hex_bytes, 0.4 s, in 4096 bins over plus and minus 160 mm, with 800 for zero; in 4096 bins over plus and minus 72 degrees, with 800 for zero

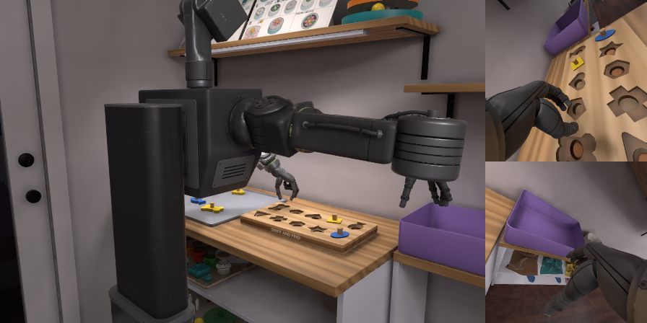R 427 262 883, 0 100 1, 97 0 24, 81, tips 13 -10 103, 18 89 104, 3 90 105, -11 90 102, -24 88 86. L 161 389 1397, 0 100 0, -98 0 20, 29, tips 12 -19 104, 20 -60 105, 5 -60 105, -8 -34 56, -18 -33 50. Base. Camera 480, 0 18 98, 100 1 0

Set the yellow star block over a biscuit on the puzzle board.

8037FC7FE80080080000080080080080080080080080080080080080080080080062CE0F8018057FB7CFA4E800800800800800800800800800800800800800800800800800800
